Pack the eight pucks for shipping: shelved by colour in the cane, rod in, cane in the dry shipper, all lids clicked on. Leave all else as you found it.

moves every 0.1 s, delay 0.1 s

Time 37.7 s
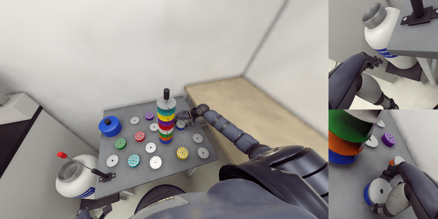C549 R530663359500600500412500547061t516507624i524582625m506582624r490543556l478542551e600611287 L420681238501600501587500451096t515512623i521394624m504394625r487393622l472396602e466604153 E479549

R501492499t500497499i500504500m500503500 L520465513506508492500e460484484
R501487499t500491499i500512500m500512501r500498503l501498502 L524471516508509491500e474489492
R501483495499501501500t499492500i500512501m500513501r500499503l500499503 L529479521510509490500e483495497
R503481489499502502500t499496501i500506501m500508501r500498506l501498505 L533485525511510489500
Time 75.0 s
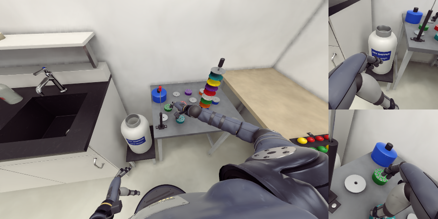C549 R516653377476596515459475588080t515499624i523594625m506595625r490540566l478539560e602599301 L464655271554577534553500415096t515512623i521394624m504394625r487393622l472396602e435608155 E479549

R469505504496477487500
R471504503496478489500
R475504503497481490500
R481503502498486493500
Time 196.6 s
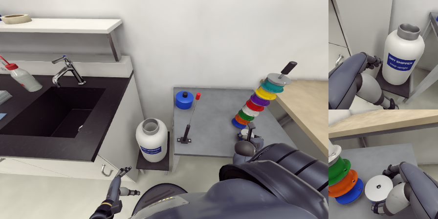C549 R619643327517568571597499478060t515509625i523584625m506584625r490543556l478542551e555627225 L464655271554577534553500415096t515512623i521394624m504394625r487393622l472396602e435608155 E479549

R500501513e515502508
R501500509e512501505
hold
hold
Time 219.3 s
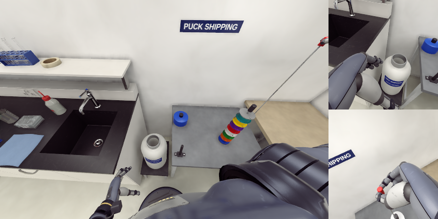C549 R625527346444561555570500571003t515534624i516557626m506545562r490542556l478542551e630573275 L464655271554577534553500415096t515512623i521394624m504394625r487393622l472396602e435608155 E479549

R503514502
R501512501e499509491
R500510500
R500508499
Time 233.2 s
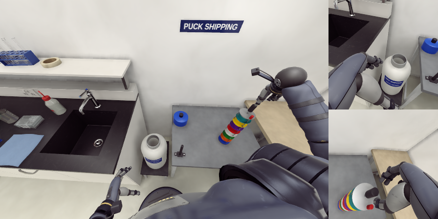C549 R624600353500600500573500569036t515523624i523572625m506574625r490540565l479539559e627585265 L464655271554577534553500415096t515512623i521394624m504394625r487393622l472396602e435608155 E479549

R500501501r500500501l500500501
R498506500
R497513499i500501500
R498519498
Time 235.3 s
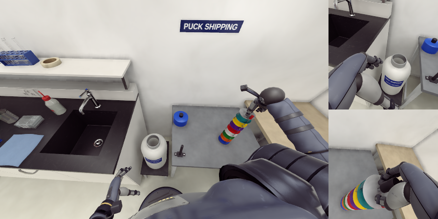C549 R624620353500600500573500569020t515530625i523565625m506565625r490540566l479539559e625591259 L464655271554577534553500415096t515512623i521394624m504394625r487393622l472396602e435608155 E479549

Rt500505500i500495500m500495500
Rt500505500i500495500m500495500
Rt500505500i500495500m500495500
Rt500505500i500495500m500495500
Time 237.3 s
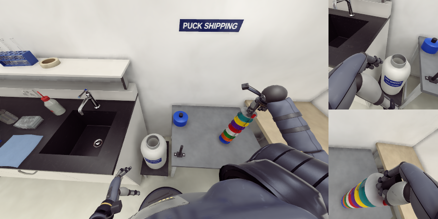C549 R623618352499600498573502569000t516546621i526554624m505550622r490541557l478541551e619597259 L463655270554577534553500415096t515512623i521394624m504394625r487393622l472396602e434608154 E479549

R482460497502496498500r500501499l500501500
R471466497502493499500
R462477497501490500500e503496506
R456488496500489500500e502497504
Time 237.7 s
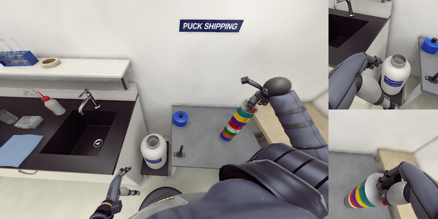C549 R615609352500600499567501574000t516546621i526554624m505549622r490542556l478542551e621594263 L464655271554577534553500415096t515512623i521394624m504394625r487393622l472396602e434608154 E479549

R454487497501488500500e503496506
R453487497502488500500e503496509
R454487496502488500500e504495511
R456487496502489499500e504494513
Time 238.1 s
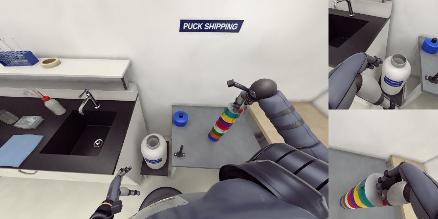C549 R597609351499600499553501585000t516546621i526554624m505550622r490542556l478542551e622593266 L464655271554577534553500415096t515512623i521394624m504394625r487393622l472396602e435608154 E479549

R456487497502489499500e504490517
R456488497501488500500e504488519
R455487497501488500500e503486523
R454487496501488500500e502484526
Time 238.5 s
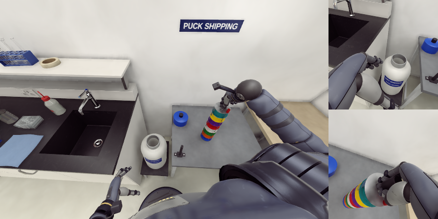C549 R579609351500600499537501593000t516546621i526554624m505549622r490542556l478542551e623589272 L464655271554577534553500415096t515512623i521394624m504394625r487393622l472396602e434608154 E479549

R454487497502489500500e501482528
R455487497502489500500e499483529
R456487497502488500500e494489530
R456487497502488500500
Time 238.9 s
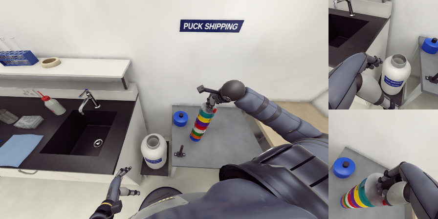C549 R560609350500600499520501598000t516546621i526554624m505550622r490542556l478542551e622583284 L464655271554577534553500415096t515512623i521394624m504394625r487393622l472396602e435608154 E479549

R456487497502489501500
R456487497502489501500
R455487497501488500500
R455486497502488500500
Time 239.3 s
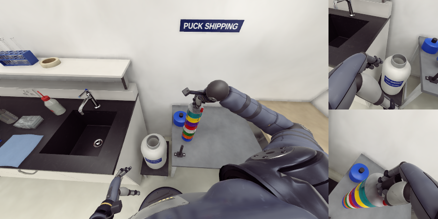C549 R542608349500600499503501600000t516546621i526554624m505549622r490542556l478542551e613587296 L464655271554577534553500415096t515512623i521394624m504394625r487393622l472396602e435608154 E479549

R455485497503488501500
R455486497503488502500
R456486497502488501500
R456487497502488501500
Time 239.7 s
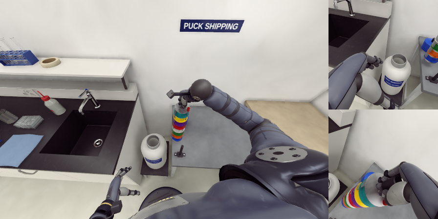C549 R523608349500600499485501599000t516546621i526554624m505549622r490542556l478542551e599595306 L464655271554577534553500415096t515512623i521394624m504394625r487393622l472396602e435608154 E479549

R456487497502488501500
R456487496502488501500
R457486496502488501500
R459486496502489501500
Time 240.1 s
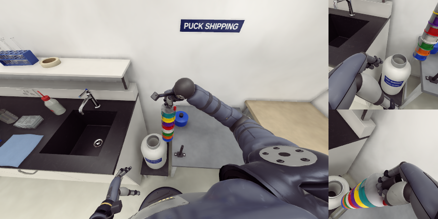C549 R505607348501600499468501595000t516546621i526554624m505550622r490542556l478542551e584598314 L464655271554577534553500415096t515512623i521394624m504394625r487393622l472396602e435608154 E479549

R461487497502489502500
R465488497502490502500
R470489496502492501500
R475490496502493501500
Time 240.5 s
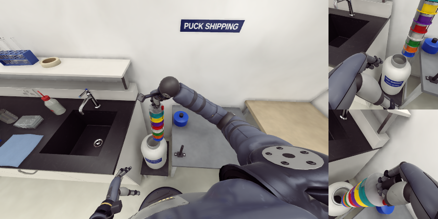C549 R489607348501600499454501589000t516546621i526554624m505550622r490542556l478542551e571599318 L464655271554577534553500415096t515512623i521394624m504394625r487393622l472396602e436608154 E479549

R479491496502494501500
R483491497502495501500
R487491497502496502500
R492492498502498502500
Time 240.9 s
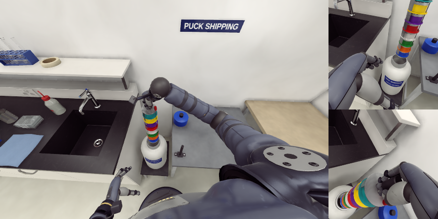C549 R480609348501600499446501584000t516546621i526554624m505550622r490542556l478542551e564599320 L464655271554577534553500415096t515512623i521394624m504394625r487393622l472396602e436608154 E479549

R495494497
R498494497501499501500
R500494497
R501492497
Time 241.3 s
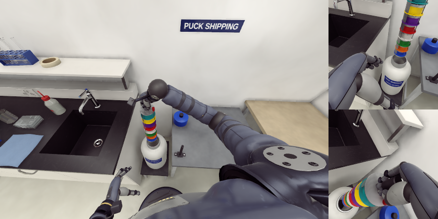C549 R478611348501600499445501583000t516546621i526554624m505549622r490542556l478542551e563600319 L464655271554577534553500415096t515512623i521394624m504394625r487393622l472396602e436608154 E479549

R501491496
hold
hold
hold
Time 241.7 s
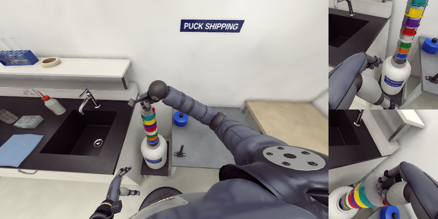C549 R478612347501600499445501583000t516546621i526554624m505549622r490542556l478542551e563601319 L464655271554577534553500415096t515512623i521394624m504394625r487393622l472396602e436608154 E479549

hold
R500488497
R500487496
R500486495
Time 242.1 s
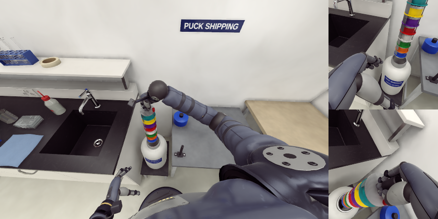C549 R478612347501600499445501583000t516546621i526554624m505550622r490542556l478542551e563601319 L464655271554577534553500415096t515512623i521394624m504394625r487393622l472396602e436608154 E479549

R501485495
R501486496
hold
hold
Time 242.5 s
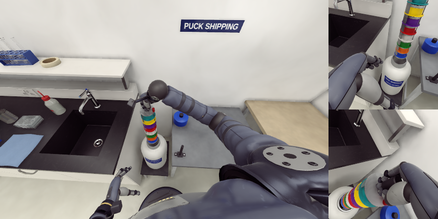C549 R478611347501600499445501583000t516546621i526554624m505550622r490542556l478542551e563600319 L464655271554577534553500415096t515512623i521394624m504394625r487393622l472396602e436608154 E479549

R500489498
R501491498
R501494497
R502496498
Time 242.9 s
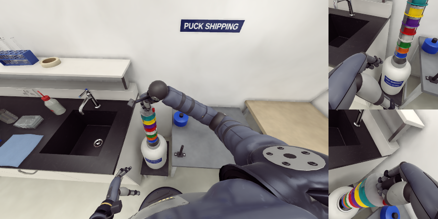C549 R478612347501600499445501583000t516546621i526554624m505549622r490542556l478542551e563601319 L464655271554577534553500415096t515512623i521394624m504394625r487393622l472396602e436608154 E479549

R503498498
R503499498
R502498498
R502497498
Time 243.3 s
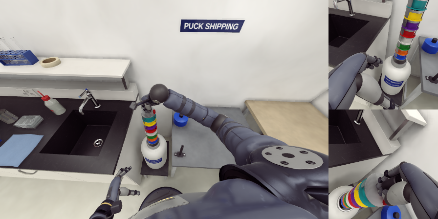C549 R479616347501600499445501583000t516546621i526554624m505550622r490542556l478542551e565602318 L464655271554577534553500415096t515512623i521394624m504394625r487393622l472396602e436608154 E479549

R501494498
R501492497
hold
hold
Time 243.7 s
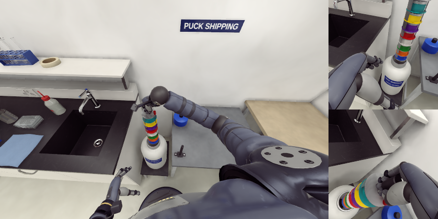C549 R479618347501600499445501583000t516546621i526554624m505549622r490542556l478542551e566603316 L464655271554577534553500415096t515512623i521394624m504394625r487393622l472396602e436608154 E479549

hold
hold
hold
R500488497
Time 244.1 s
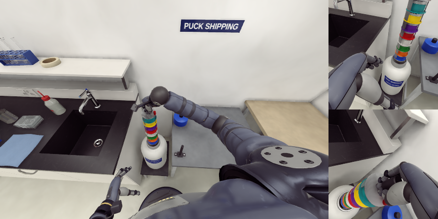C549 R479618347501600499445501583000t516546621i526554624m505550622r490542556l478542551e566603316 L464655271554577534553500415096t515512623i521394624m504394625r487393622l472396602e436608154 E479549

hold
R499488496
hold
R499488496
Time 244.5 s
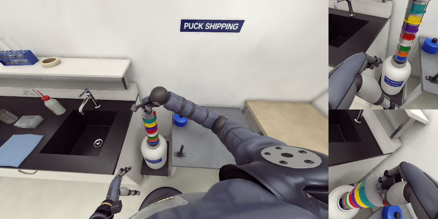C549 R479618347501600499445501583000t516546621i526554624m505549622r490542556l478542551e566603316 L464655271554577534553500415096t515512623i521394624m504394625r487393622l472396602e436608154 E479549

hold
R500488496
hold
hold
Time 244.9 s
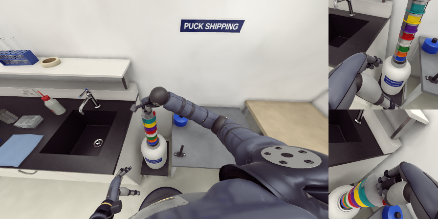C549 R479618347501600499445501583000t516546621i526554624m505550622r490542556l478542551e565603316 L464655271554577534553500415096t515512623i521394624m504394625r487393622l472396602e436608154 E479549

hold
hold
R500490498
R501492498
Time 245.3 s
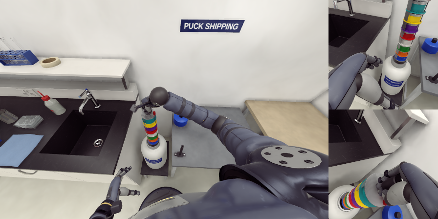C549 R479619347501600499445501583000t516546621i526554624m505549622r490542556l478542551e565603316 L464655271554577534553500415096t515512623i521394624m504394625r487393622l472396602e436608154 E479549

R501495498
R502497498
R502501497
R501503497
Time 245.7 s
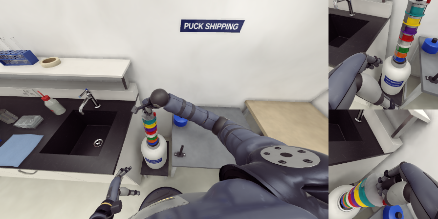C549 R479622347500600499445501583000t516546621i526554624m505550622r490542556l478542551e566604315 L464655271554577534553500415096t515512623i521394624m504394625r487393622l472396602e436608154 E479549

R501504497
R500503498
R500504497
R500504497
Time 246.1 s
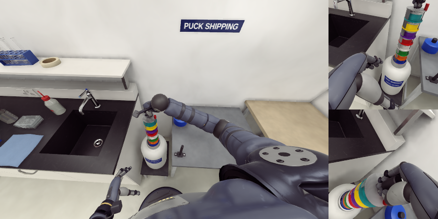C549 R479628347501600499445501583000t516546621i526554624m505550622r490542556l478542551e568606313 L464655271554577534553500415096t515512623i521394624m504394625r487393622l472396602e436608154 E479549

R501507497
R500510497
R500515497502500502500e505505493
R500518497e505506492
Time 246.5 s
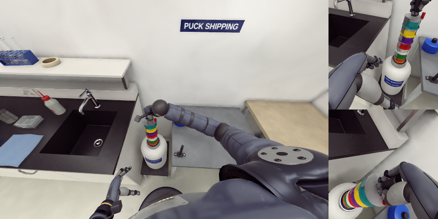C549 R479637347500600499445501583000t517546621i526554624m505549622r490542556l478542551e569609310 L464655271554577534553500415096t515512623i521394624m504394625r487393622l472396602e436608154 E479549

R500521498e504506492
R499521498e502506492
R499522498e501507491
R499524497e501507491
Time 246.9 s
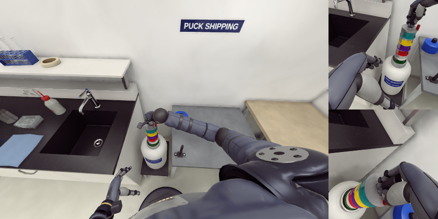C549 R479651347500600499445501583000t516546621i526554624m505549622r490542556l478542551e571612306 L464655271554577534553500415096t515512623i521394624m504394625r487393622l472396602e436608154 E479549

R500526497e500507491
R500528498e499507491
R500529497e497507491
R500530497e495507491
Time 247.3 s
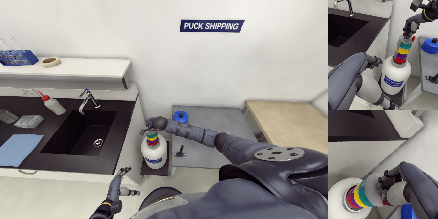C549 R479667347500600499445501583000t516546621i526554624m505550622r490542556l478542551e570616302 L464655271554577534553500415096t515512623i521394624m504394625r487393622l472396602e436608154 E479549

R500530498e494507491
R500530498e492507492
R499530497e490507493
R499531497e488508493
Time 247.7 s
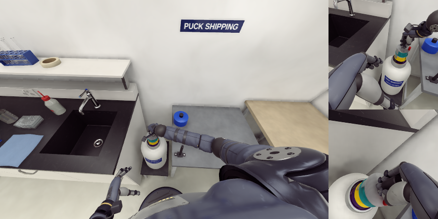C549 R479686347500600499445501583000t517546621i526554624m505549622r490542556l478542551e567619297 L464655271554577534553500415096t515512623i521394624m504394625r487393622l472396602e436608154 E479549

R499530498502500502500e487508493
R499529498e485507494
R499526498e484506495
R500522498e484505496
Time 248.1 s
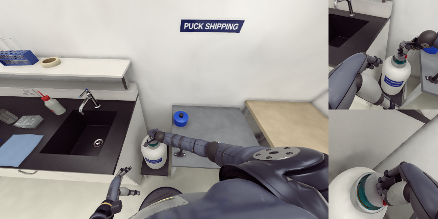C549 R479704347500600500445500584000t516546621i526554624m505550622r490542556l478542551e561623294 L464655271554577534553500415096t515512623i521394624m504394625r487393622l472396602e436608154 E479549

R500514499e487504497
R499506499e490503499
R498502499e492503500
R499501499e493502500
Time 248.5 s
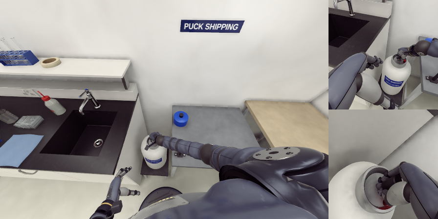C549 R479714347500600500445500583000t517546621i526554624m505549622r490542556l478542551e554624292 L464655271554577534553500415096t515512623i521394624m504394625r487393622l472396602e436608154 E479549

R499498499e495502500
R499495500e498502501
R500494499502500501500e500503501
R501494498e502504501
